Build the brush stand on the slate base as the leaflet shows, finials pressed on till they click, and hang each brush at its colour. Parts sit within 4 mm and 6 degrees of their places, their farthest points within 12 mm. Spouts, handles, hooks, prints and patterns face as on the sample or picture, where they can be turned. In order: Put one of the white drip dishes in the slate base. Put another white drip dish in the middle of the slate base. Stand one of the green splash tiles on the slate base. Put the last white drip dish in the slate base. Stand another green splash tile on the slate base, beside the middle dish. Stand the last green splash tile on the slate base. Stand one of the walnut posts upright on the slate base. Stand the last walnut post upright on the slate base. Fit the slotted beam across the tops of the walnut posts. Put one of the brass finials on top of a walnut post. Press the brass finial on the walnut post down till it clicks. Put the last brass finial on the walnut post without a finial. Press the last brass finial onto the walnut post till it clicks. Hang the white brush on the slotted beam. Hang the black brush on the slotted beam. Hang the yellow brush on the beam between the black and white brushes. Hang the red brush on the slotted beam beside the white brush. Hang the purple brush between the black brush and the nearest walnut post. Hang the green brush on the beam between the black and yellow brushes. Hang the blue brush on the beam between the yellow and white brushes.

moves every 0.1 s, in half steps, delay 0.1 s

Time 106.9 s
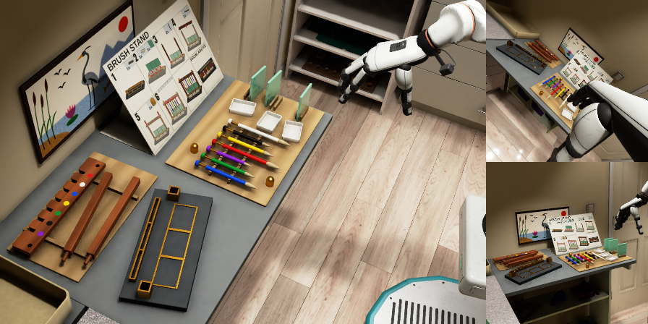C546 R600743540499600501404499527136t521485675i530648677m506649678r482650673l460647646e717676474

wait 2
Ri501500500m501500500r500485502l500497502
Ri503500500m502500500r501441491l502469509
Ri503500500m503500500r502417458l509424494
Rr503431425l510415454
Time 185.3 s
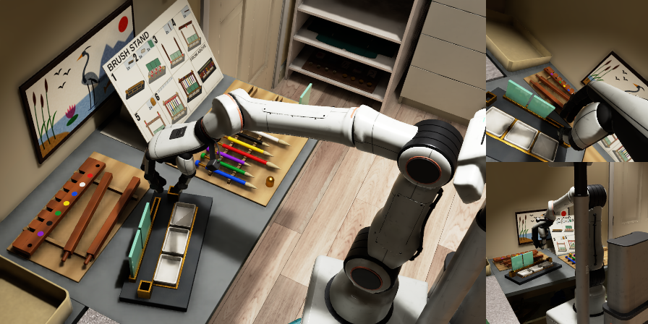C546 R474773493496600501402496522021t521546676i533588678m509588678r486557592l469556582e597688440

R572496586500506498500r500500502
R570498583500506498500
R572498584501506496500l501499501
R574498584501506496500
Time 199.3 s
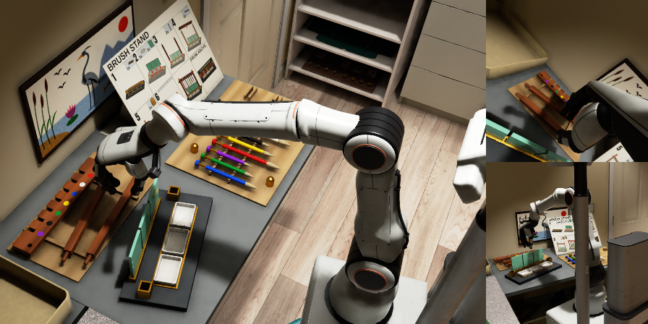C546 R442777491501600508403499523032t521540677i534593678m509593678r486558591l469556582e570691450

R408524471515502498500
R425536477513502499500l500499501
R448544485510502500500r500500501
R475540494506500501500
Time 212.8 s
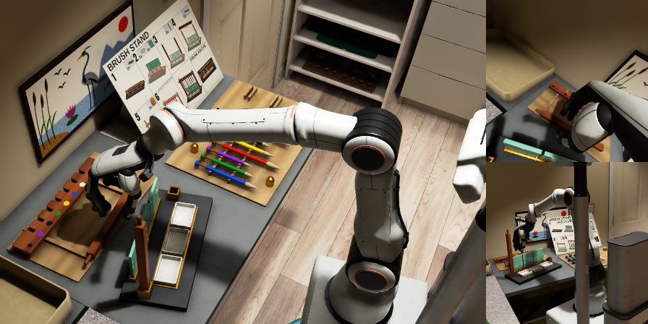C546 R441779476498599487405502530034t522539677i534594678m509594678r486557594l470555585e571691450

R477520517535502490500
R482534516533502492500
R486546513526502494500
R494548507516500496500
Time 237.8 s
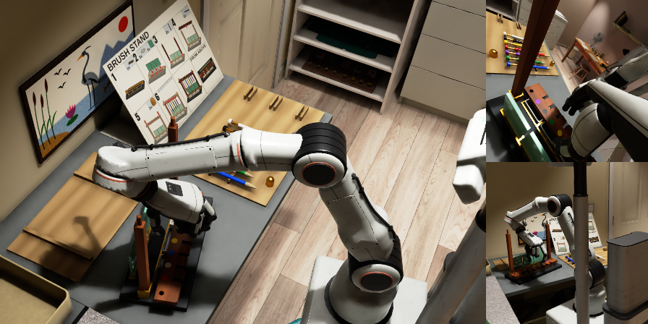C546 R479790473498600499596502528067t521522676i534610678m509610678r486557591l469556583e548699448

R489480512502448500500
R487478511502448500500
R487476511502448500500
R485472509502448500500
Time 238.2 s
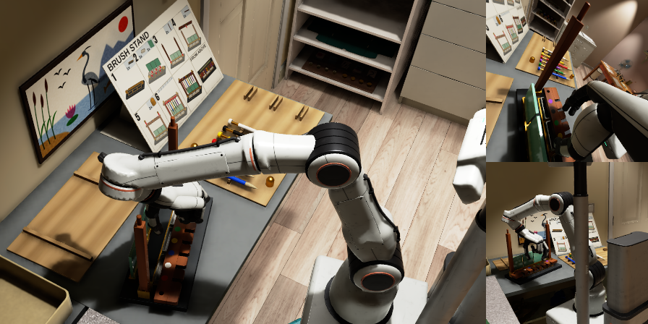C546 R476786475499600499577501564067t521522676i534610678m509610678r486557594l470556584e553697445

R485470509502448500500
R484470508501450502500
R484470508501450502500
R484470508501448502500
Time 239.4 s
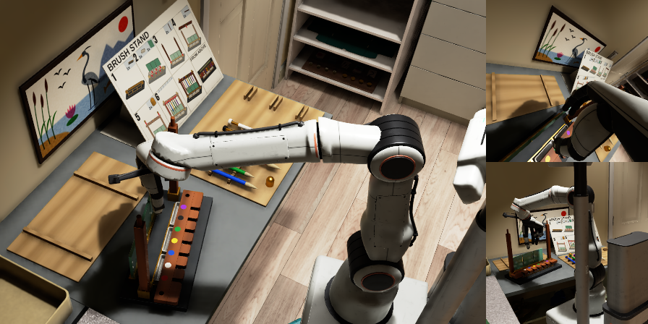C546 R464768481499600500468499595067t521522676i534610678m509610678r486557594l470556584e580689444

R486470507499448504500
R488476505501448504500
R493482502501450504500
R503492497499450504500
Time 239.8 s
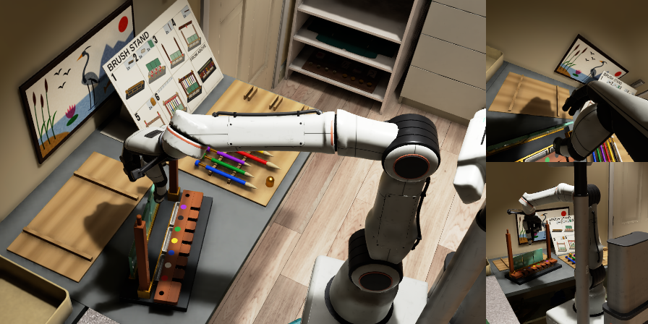C546 R460762482499600501434498575067t521522676i534610678m509610678r486557594l470556584e587688444

R515502489499448504500
R534522480501448506500
R553542470502450509500
R569564461501456511500
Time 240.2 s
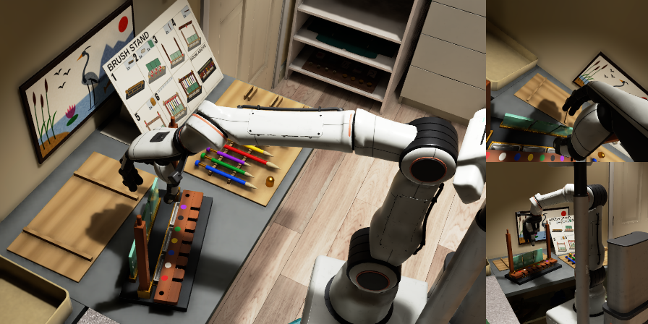C546 R465765478496600502410496543067t521522676i534610678m509610678r486557594l470556584e596688442

R576580457500462508500
R565584462499472506500
R543574476499484504500
R522560487498492501500
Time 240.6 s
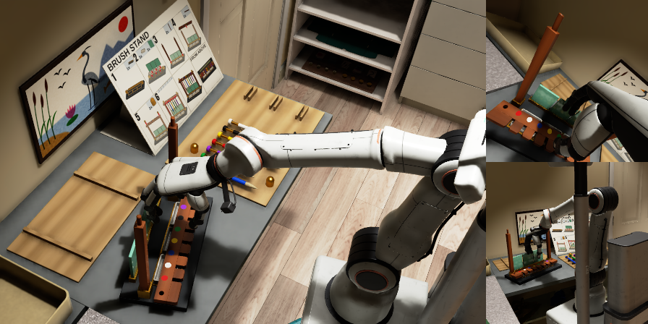C546 R478781470490599503402489518067t521522676i534610678m509610678r486557594l470556584e610690437

R509540496
R502520500
hold
hold
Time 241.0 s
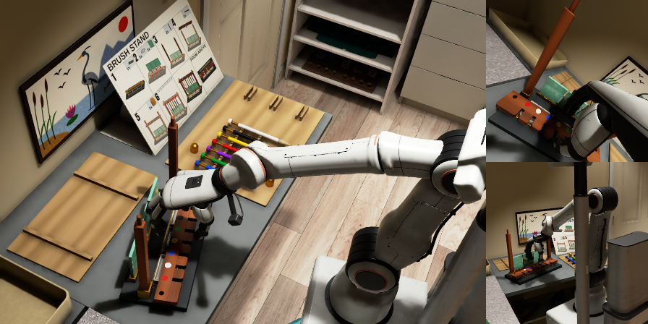C546 R480789469489599502402489516067t521522676i534610678m509610678r486557594l470556584e610690437

hold
hold
hold
R500500500
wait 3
R504510499
R509524498499498498500
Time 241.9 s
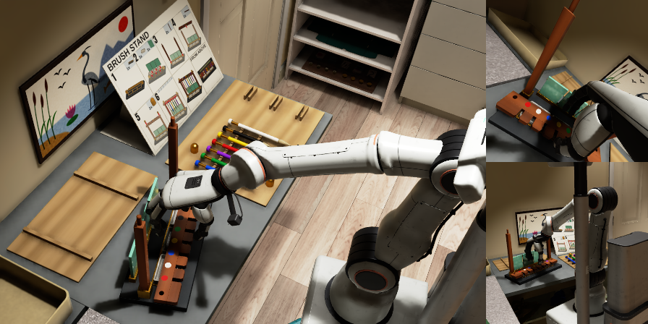C546 R480789469490599502402489516067t521522676i534610678m509610678r486557594l470556584e610690437

R509534498
R504536501
R502532500
R502524500
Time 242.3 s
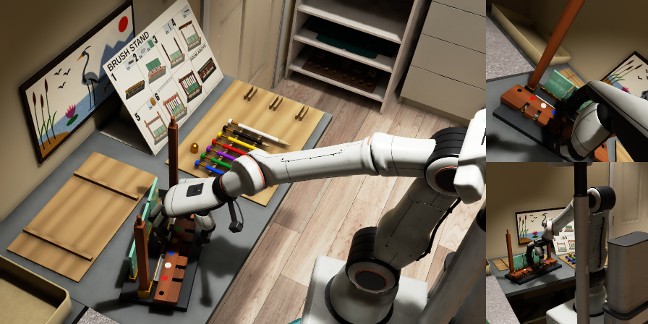C546 R481796469491600501402491515067t521522676i534610678m509610678r486557594l470556584e607690438

R502512500
hold
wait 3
Rt500505500i500495500m500495500
hold
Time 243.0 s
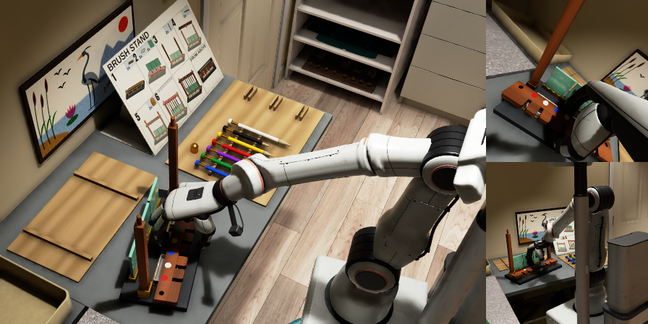C546 R481799468491600501402491515067t521522676i534610678m509610678r486557594l470556584e606689438

R500500500i500495500m500495500
Rt500504500i500501500m500495500
Ri500501500m500495500
Rt500503500m500499500
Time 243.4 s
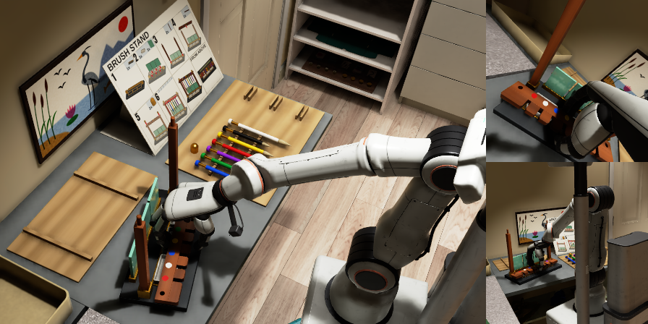C546 R481799468491600501402491515056t521527676i534605678m509604678r486557594l470556584e606689438

Rt500503500
Rt500503500
Rt500504500
Rm500501500
Ri500498500m500497499r500500499
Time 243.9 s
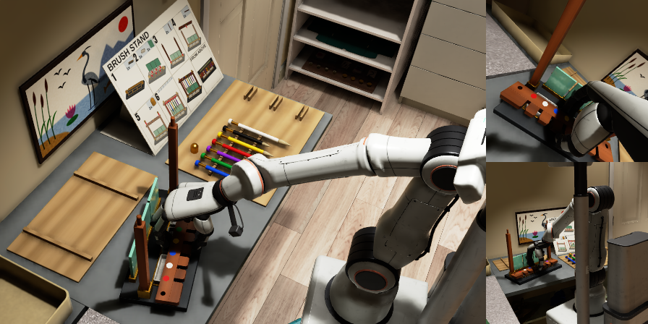C546 R481799468491600501402491515052t521532676i534606678m509604678r486557594l470556584e606689438

Rt501512498i499493499m500492498r500500497l500500498
Rt502524494i499488498m499486496r500500496l501500496
Rt502528492i499487497m499485495r500500496
R500490500r500500496l501501496
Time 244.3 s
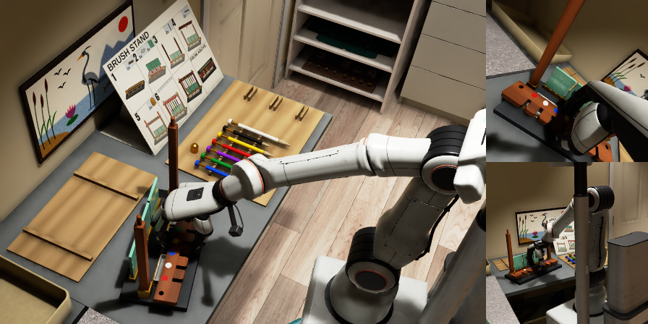C546 R481799468491600501402491515045t522536676i533602677m509602678r486557591l470556581e606689438

R500478500t502528492i499486497m500483495r500500496l501501496
R500462502r500501496
R501450502r500501496l500501497
R502450500m499484495r499501496l500501497
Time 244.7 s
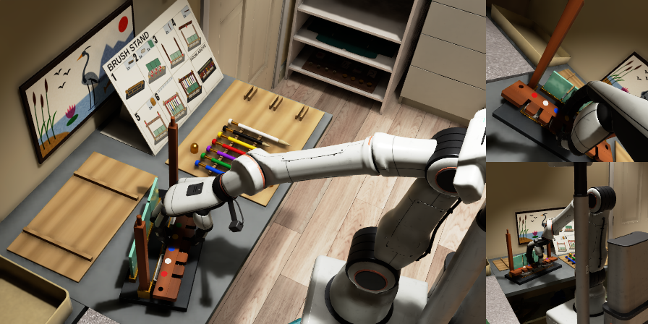C546 R481793468491600501402490515044t522536676i534601677m509601678r486557586l471557577e608690437

R500460500
R500478500r499501497l500501497
hold
hold
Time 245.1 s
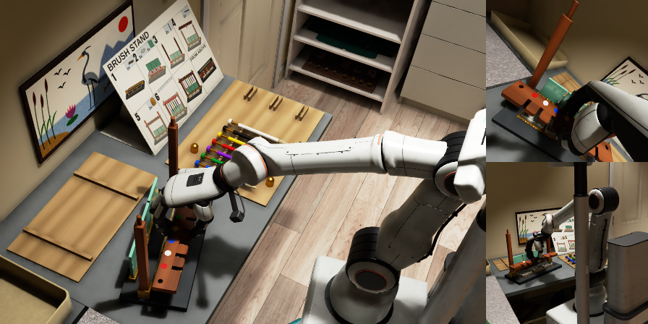C546 R481786468491600501402491515044t522536676i534601677m509601678r486558581l469559574e612690436

R502498500t501528492r500502498l500501499
hold
R502494500
R500486502e500486500
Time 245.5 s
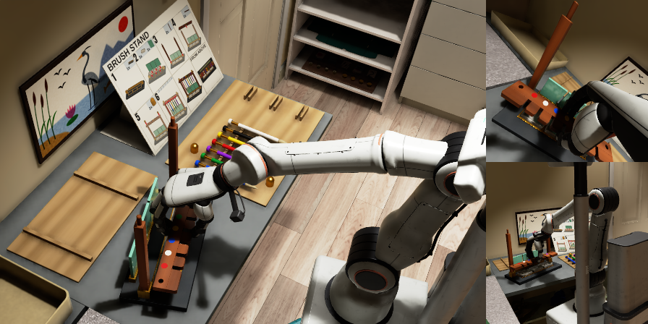C546 R481786468491600501402491515044t521536676i534601677m509601678r486560580l469560572e612691436

R500470502e498468501
R502456500e500458500
R502446500e504458499
R500450500e504460499
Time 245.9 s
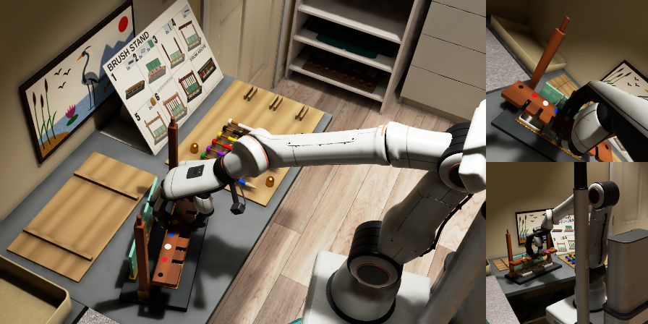C546 R481779468491600501402491515044t521536676i534601677m509601678r486560579l469560572e612685436

R500456500e500460500
R502462500e500460502
R502458500e500460500
R502460500e500460500
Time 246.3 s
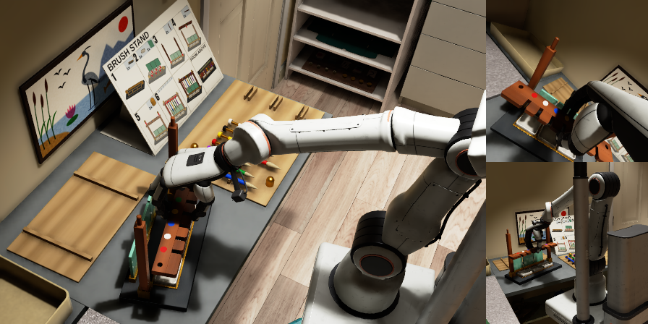C546 R481769468491600501402491515044t521536676i534601677m509601678r486560579l469560572e612676436

R500458500e500460500
R500460502e498460501
R500464502e498460501
R502472500e496458501
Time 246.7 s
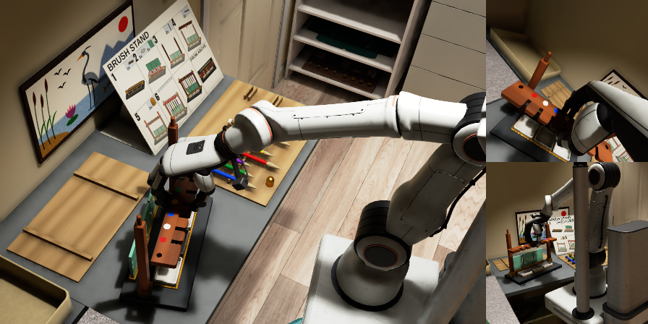C546 R481760468491600501402491515044t521536676i534601677m509601678r486560579l469560572e612667436

R502486500e498474501
hold
hold
R500494500
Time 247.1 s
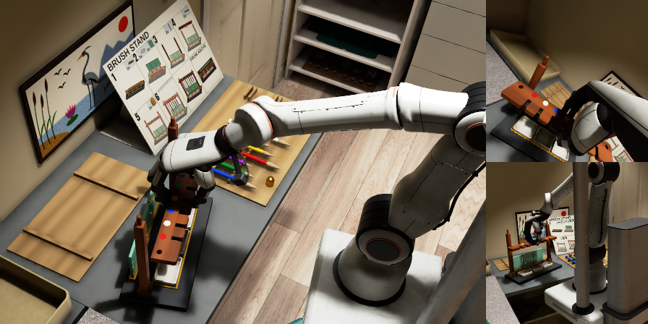C546 R481758468491600501402491515044t521536676i534601677m509601678r486560579l469560572e611662436

hold
hold
R501486502500500498500
R501470504499500496500
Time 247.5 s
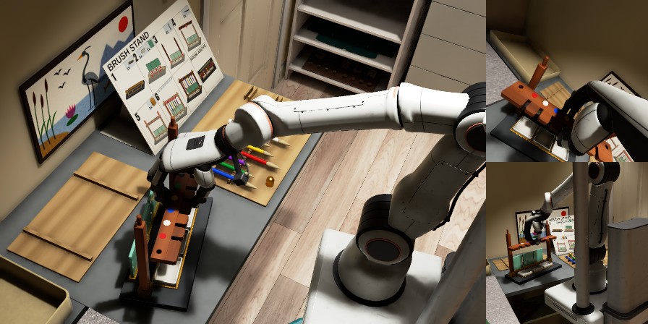C546 R481758468491600501402491515044t521536676i534601677m509601678r486560579l469560572e612662436

R501448506498500491500
R501428506499500487500
R500410508498500485500
R498402510498500483500
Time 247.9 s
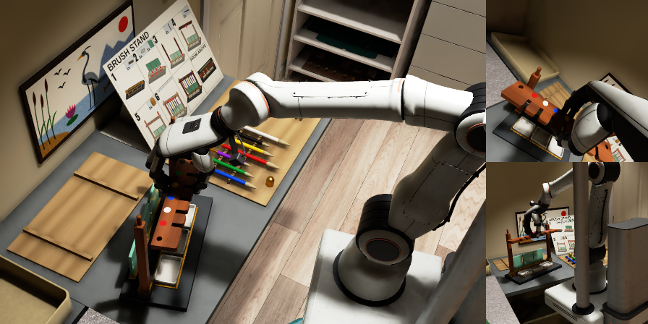C546 R481745469498600500401498515044t521536676i533601677m509601678r486560579l469560572e612662436

R486400513497500479500
R470406513496500474500
R449432514495500472500
R432462516495500470500
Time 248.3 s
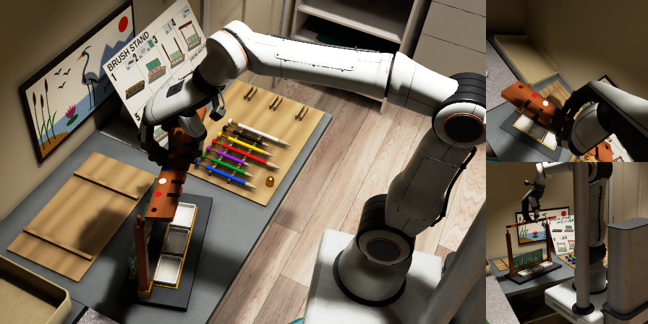C546 R478725472514599498402514516044t521536676i533601677m509601678r486560579l469560572e603660439

R424482516495500470500
R422494514494500474500
R422502514495498478500
R424508514497498481500
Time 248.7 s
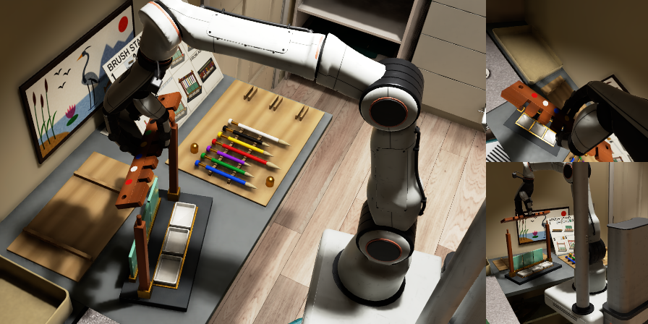C546 R462721475534594494407535515044t521536676i533601677m509601678r486560579l469560572e574661449

R427514513498500485500
R440516510499500489500
R459512506498500493500
R481504503499500498500
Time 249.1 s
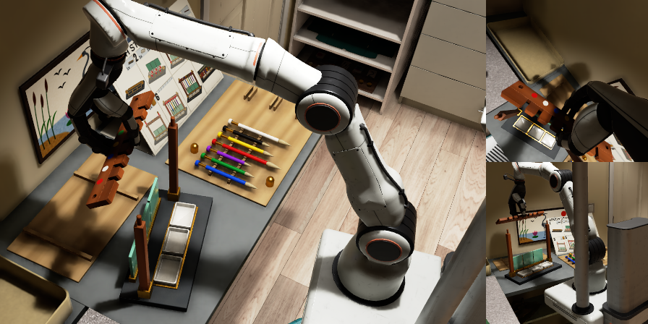C546 R448724478545589492412546513044t521536676i533601677m509601678r486560579l469560572e548672455

R495498503
hold
R502498500
hold
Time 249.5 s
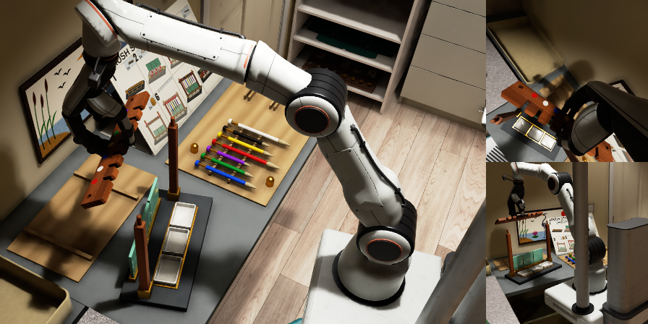C546 R446725478546589491412546513044t521536676i533601677m509601678r486560579l469560572e544675457

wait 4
R506496501
hold
hold
hold
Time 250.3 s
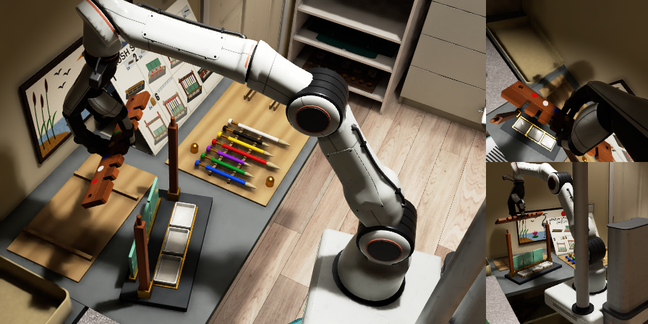C546 R446725478546589491412546513044t521536676i533601677m509601678r486560579l469560572e544674457

R526504494500500498500
R548510489
R563510489500502500500
R562508491
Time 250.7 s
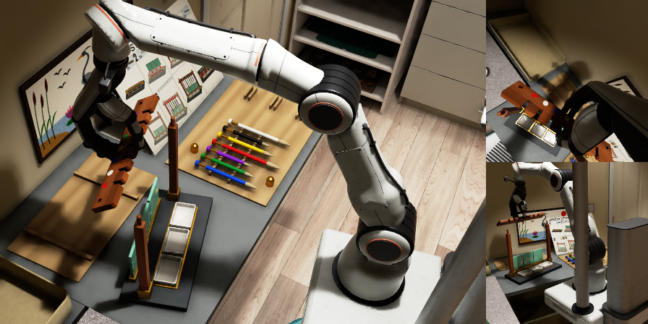C546 R453727476546588491413547513044t521536676i533601677m509601678r486560579l469560572e549671455

R558508492502502500500
R549508492
R536506495
R525502498
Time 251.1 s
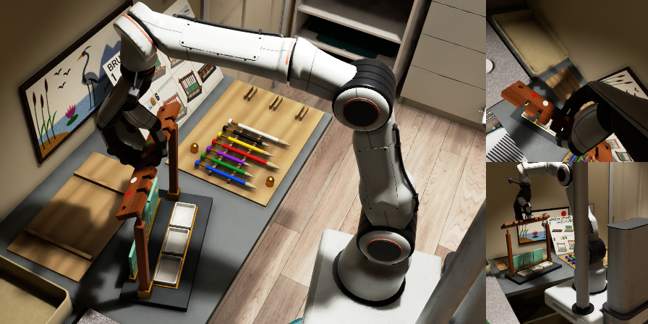C546 R464729474546589492413547515044t521536676i533601677m509601678r486560579l469560572e563665451

R517500498
R513498499
R511498499498502500500
R508498500
